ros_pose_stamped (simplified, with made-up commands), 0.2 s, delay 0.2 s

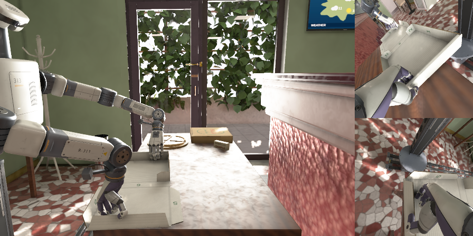R 515 -244 834, 38 -23 -89, -74 50 -45, 27, tips 16 17 106, 16 76 109, 6 44 74, -9 40 66, -21 39 60. L 573 327 843, 1 11 -99, 10 99 11, 4, tips 17 -46 120, 21 -66 127, 4 -64 126, -12 -61 122, -27 -58 109. Base. Camera 718 -921 1282, -1 98 -18, 100 1 -1
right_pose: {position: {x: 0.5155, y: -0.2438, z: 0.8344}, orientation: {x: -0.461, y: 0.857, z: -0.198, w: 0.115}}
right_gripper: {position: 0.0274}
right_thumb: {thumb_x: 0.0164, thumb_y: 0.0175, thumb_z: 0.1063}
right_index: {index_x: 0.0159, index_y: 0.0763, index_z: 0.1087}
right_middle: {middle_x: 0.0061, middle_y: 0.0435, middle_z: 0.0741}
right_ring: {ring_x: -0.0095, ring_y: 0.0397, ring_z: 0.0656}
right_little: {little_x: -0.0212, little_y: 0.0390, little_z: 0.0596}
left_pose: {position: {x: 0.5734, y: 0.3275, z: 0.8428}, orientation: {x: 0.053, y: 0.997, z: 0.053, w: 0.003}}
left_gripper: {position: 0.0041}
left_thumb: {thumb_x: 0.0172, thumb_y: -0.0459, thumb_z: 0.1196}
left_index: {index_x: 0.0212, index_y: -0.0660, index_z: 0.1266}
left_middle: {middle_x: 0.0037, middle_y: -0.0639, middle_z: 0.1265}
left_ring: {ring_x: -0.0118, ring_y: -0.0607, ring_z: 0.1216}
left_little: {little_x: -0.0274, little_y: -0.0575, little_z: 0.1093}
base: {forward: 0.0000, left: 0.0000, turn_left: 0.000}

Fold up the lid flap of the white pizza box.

right_pose: {position: {x: 0.5247, y: -0.2339, z: 0.8152}, orientation: {x: -0.587, y: 0.790, z: -0.144, w: 0.105}}
right_gripper: {position: 0.0320}
right_thumb: {thumb_x: 0.0124, thumb_y: 0.0165, thumb_z: 0.1053}
right_index: {index_x: 0.0139, index_y: 0.0864, index_z: 0.1115}
right_middle: {middle_x: 0.0062, middle_y: 0.0435, middle_z: 0.0742}
right_little: {little_x: -0.0209, little_y: 0.0390, little_z: 0.0594}
left_pose: {position: {x: 0.5761, y: 0.3263, z: 0.8414}, orientation: {x: 0.053, y: 0.997, z: 0.055, w: 0.002}}
left_gripper: {position: 0.0001}
left_thumb: {thumb_x: 0.0174, thumb_y: -0.0672, thumb_z: 0.1066}
left_index: {index_x: 0.0204, index_y: -0.0487, index_z: 0.1211}
left_middle: {middle_x: 0.0045, middle_y: -0.0580, middle_z: 0.1244}
left_ring: {ring_x: -0.0117, ring_y: -0.0568, ring_z: 0.1199}
left_little: {little_x: -0.0272, little_y: -0.0571, little_z: 0.1092}
